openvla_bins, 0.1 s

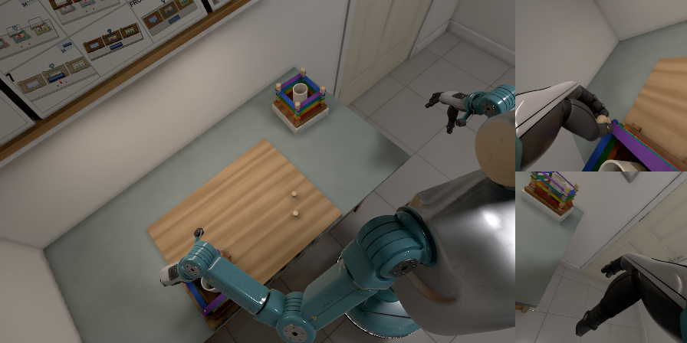R 617 -185 1017, 12 44 89, -31 -84 45, 96, tips 15 -12 123, 21 106 124, 4 106 125. L -233 322 920, 8 45 89, 96 -29 6, 13, tips 15 -32 124, 21 -59 125, 4 -60 126. Base. Camera 1070, -12 -43 -89

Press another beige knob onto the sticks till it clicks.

128 128 128 128 128 128 255 128 128 128 128 128 128 128 128 128 128 129 130 128 128 128 0 128 127 128 128 128 128 128 129 128 128 128 128
